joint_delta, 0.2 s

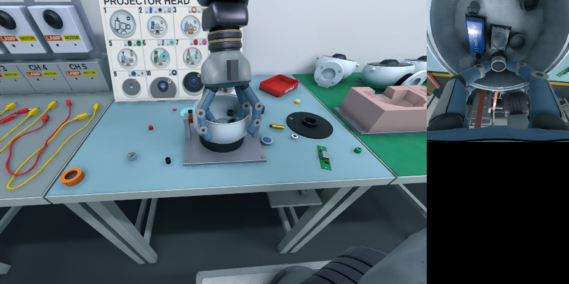R joints -21 1 114 4 83 101, 606 134 839, -30 -5 -95, 15 -99 0, 23, tips 19 -18 147, 18 21 148, -18 46 147, -18 -46 147. Torso joints 95. Base. Head -4 43. Camera 317 184 1071, 73 -5 -68, -7 -100 0

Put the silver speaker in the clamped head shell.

R500500502500497500485t500506498i500491497m500499500r500501500 B500500500 E499500
